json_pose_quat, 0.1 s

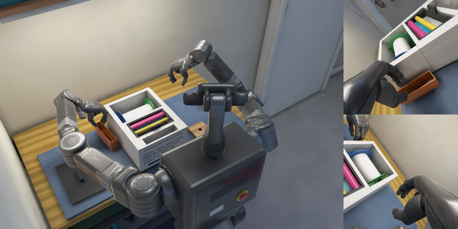R 546 -224 277, 3 -1 -100, 90 43 2, 32, tips 15 23 124, 24 71 126, 7 70 126, -10 40 66, -22 39 60. L 624 156 146, 1 -6 -100, -13 99 -6, 20, tips 15 -29 124, 24 -64 126, 6 -64 125, -10 -40 66, -21 -39 60. Base. Camera -500 436 1222, 63 -37 -68, -52 -85 -1
{"right": {"position": [0.546, -0.224, 0.277], "rotation": [0.013, 0.535, 0.845, 0.003], "gripper": 0.032, "thumb": [0.015, 0.023, 0.124], "index": [0.024, 0.071, 0.126], "middle": [0.007, 0.070, 0.126], "ring": [-0.010, 0.040, 0.066], "little": [-0.022, 0.039, 0.060]}, "left": {"position": [0.624, 0.156, 0.146], "rotation": [0.003, -0.063, 0.998, -0.031], "gripper": 0.020, "thumb": [0.015, -0.029, 0.124], "index": [0.024, -0.064, 0.126], "middle": [0.006, -0.064, 0.125], "ring": [-0.010, -0.040, 0.066], "little": [-0.021, -0.039, 0.060]}, "base": [0.000, 0.000, 0.000]}

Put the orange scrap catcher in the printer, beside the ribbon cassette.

{"right": {"position": [0.546, -0.224, 0.276], "little": [-0.021, 0.039, 0.060]}, "left": {"position": [0.623, 0.156, 0.142], "rotation": [0.004, -0.063, 0.998, -0.031], "gripper": 0.018, "thumb": [0.015, -0.031, 0.124], "index": [0.024, -0.062, 0.126], "middle": [0.006, -0.062, 0.125], "little": [-0.021, -0.039, 0.059]}}
